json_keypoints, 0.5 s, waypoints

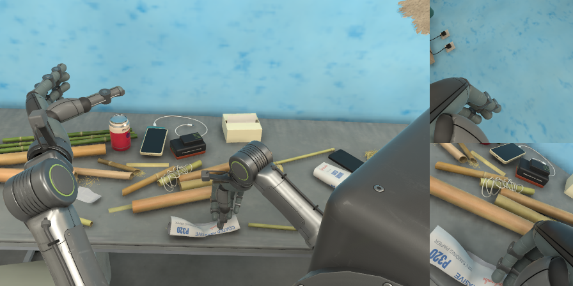R 576 -250 862, -11 22 -97, 81 -55 -22, 20, tips 18 37 148, 25 74 149, 5 75 149, -15 75 145, -33 78 130. L 703 3 1291, 24 -96 15, -97 -24 0, 114, tips 18 13 147, 25 -124 148, 5 -124 149, -15 -125 145, -33 -123 122. Camera 75 338 1641, 55 -61 -57, -71 -70 5
{"right": {"points": [589.7, -276.7, 978.6, 560.3, -238.9, 866.8, 592.3, -260.7, 858.0], "thumb": [18.0, 37.0, 147.8], "index": [24.9, 74.4, 149.0], "middle": [4.7, 74.7, 148.6], "ring": [-15.0, 75.2, 144.8], "little": [-32.9, 77.5, 130.3]}, "left": {"points": [674.0, 117.8, 1273.5, 637.7, -13.6, 1291.2, 767.9, 18.9, 1291.3], "thumb": [17.9, 12.6, 147.0], "index": [25.1, -124.1, 148.4], "middle": [4.7, -124.5, 149.1], "ring": [-14.9, -125.3, 144.7], "little": [-33.4, -123.0, 122.4]}}

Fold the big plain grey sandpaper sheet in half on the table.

{"right": {"points": [614.7, -268.5, 965.8, 576.1, -227.1, 857.0, 617.1, -253.1, 844.2], "thumb": [17.8, 31.9, 147.8], "index": [25.0, 80.1, 149.0], "middle": [4.7, 79.6, 148.7], "ring": [-14.9, 80.2, 144.8], "little": [-33.0, 83.3, 130.3]}, "left": {"points": [674.0, 117.5, 1273.3, 637.6, -13.9, 1291.1, 767.8, 18.6, 1291.3]}}
